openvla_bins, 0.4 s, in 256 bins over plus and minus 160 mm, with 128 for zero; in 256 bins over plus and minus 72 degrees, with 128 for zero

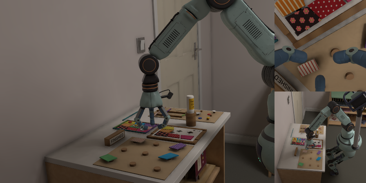R 61 142 1146, 8 97 21, -2 22 -98, 46, tips 0 -31 133, 27 16 132, -27 16 133. Base. Camera 1253, -7 -97 -22

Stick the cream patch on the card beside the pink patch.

92 145 131 128 130 128 83 128 128 128 128 128 128 128 128 128 128 128 128
